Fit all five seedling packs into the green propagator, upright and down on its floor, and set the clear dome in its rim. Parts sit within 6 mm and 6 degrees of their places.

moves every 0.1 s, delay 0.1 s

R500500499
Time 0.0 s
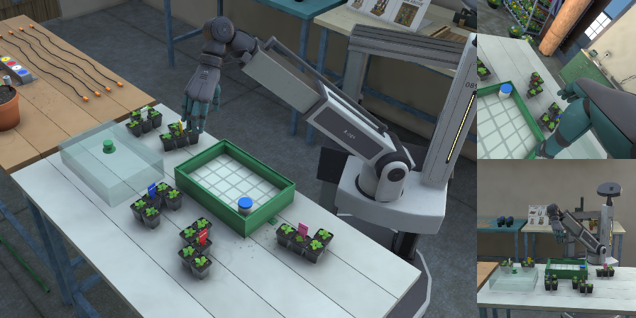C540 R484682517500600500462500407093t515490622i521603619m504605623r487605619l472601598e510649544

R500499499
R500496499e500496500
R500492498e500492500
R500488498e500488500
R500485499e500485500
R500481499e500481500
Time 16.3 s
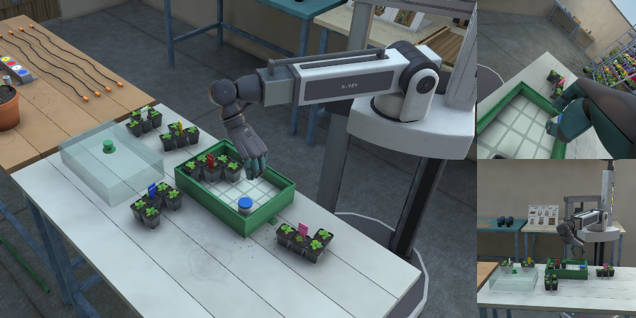C540 R514714503500600500568500427028t515526622i521569624m504569623r488569619l472572608e517665526

B488471500
B486466500
B485462500
B483459500
B482456500
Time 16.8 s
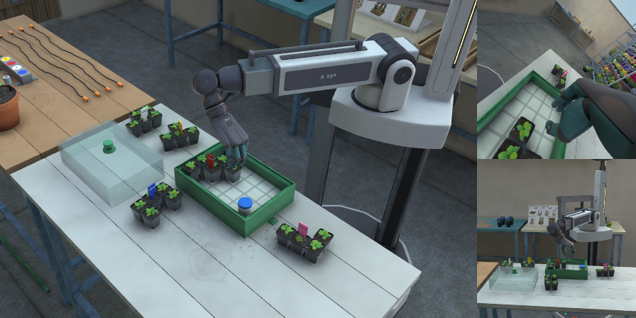C540 R503714514500600500568500427028t515526622i521569624m504569623r488569619l472572608e503665540

B481453500
B480450500
B479449500
B477446500
R501500499 B478447500
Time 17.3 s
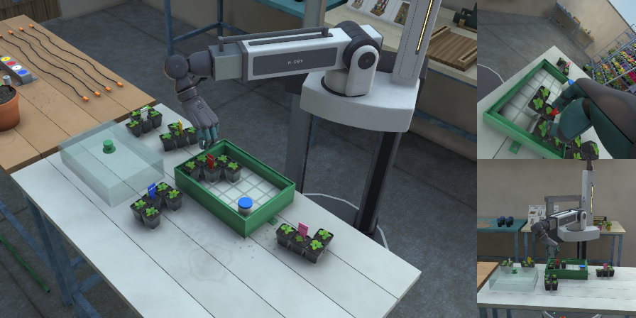C540 R480714536500600500568500427028t515526622i521569624m504569623r488569619l472572608e483665559

B478446500
B478446501
B478447501
B478448500
B479450500
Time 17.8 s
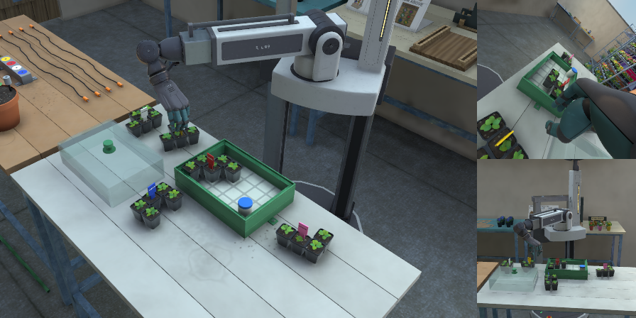C540 R457714559500600500568500427028t515526622i521569624m504569623r488569619l472572608e460665582

B480452500
B481454500
B482457500
B484461500
B486465500
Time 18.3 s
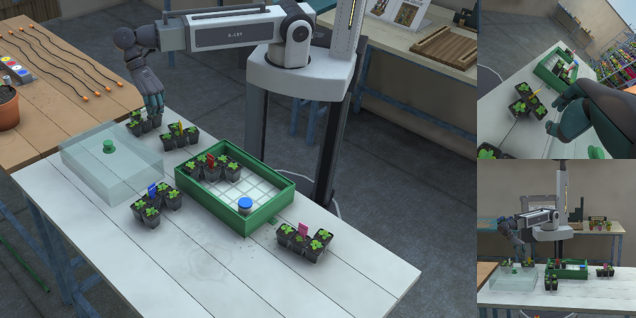C540 R437714579500600500568500427028t515526622i521569624m504569623r488569619l472572608e440665602

B487468500
B489472500
B491478500
B493483500
B495488500
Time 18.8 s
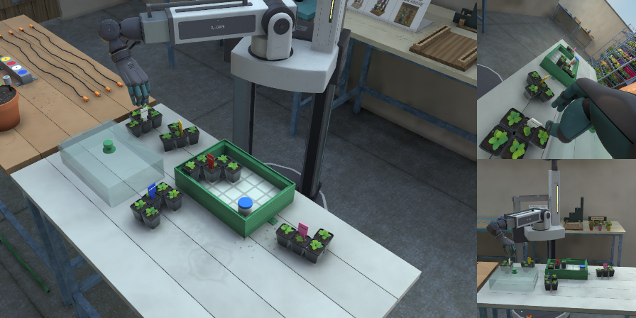C540 R425714591500600500568500427028t515526622i521569624m504569623r488569619l472572608e427665614

B497492500
hold
hold
hold
hold
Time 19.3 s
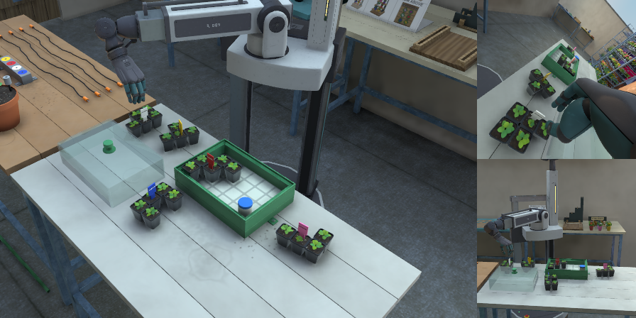C540 R421714594500600500568500427028t515526622i521569624m504569623r488569619l472572608e424665617

hold
R502501499
R504503499
R507507500
R508512500
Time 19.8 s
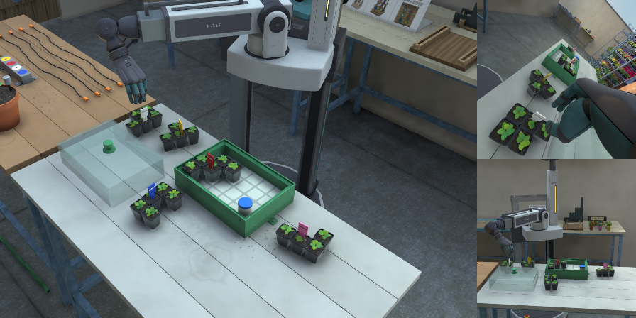C540 R422715594500600500568500427028t515526622i521569624m504569623r488569619l472572608e425665617

R506518500
R503522500
R501522499500501500500
R500519499
R500514499
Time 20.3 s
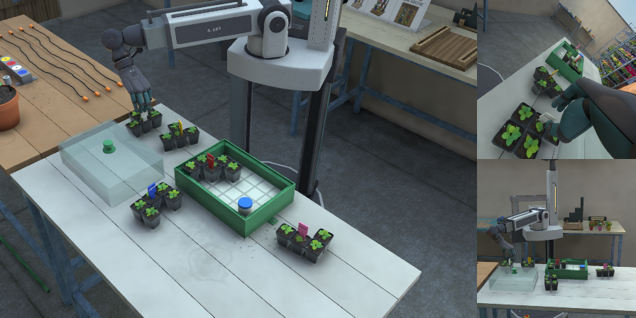C540 R425725594500600500568500427028t515526622i521569624m504569623r488569619l472572608e427673618

R500508499
R500504499
hold
hold
hold
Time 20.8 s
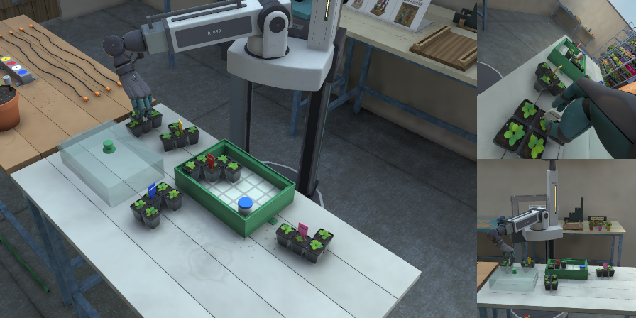C540 R425729595500600500568500426028t515526622i521569624m504569623r488569619l472572608e428677618

Rt500504500i500491499m500497500r500496500
Rt500506500i500490499m500495500r500495500l500498500
Rm500495500r500495500
Rt500505500i500495499m500495500r500495500
Rt500505500i500496499m500495500r500495500l500498500
Rt500505500i500496499m500495500r500495500l500497500
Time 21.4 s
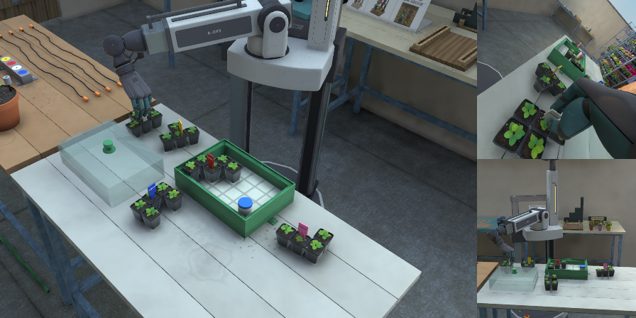C540 R425729595500600500568500426012t515533622i521558622m504562623r488563620l472570608e428677618

Rt500504500i500496499m500495500r500495500
Rt500504500m500495500r500495500l500498500
Rt500504500i500501500m500495500r500495500l500496500
Rt500505500i500502501m500495500r500495500l500493500
Rt500503498i500498499m500500499r500494500l500491500
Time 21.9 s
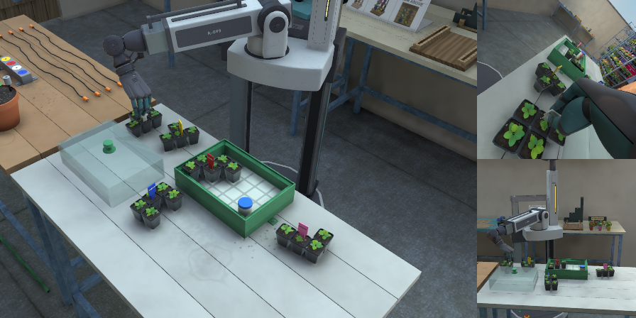C540 R425729595500600500568500426002t515538622i521555621m504555623r488555620l472566608e428677618

Rt501510495i500494498m500498498l500490499
Rt502516492i500491497m500496497l501491499
Ri500491497m500495497
Ri499491497
R500497499m500495498
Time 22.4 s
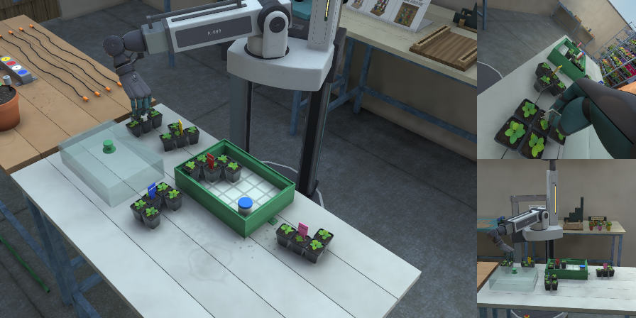C540 R425729595500600500568500426000t515541621i522554621m504555622r488550620l473552607e428677618

R500493499499500501500t502515494l500499500
R500485499498500503500m501494498r500499500
R500475499498500504500
R500465498498500504500
R499458497498501505500t502517492m500496498
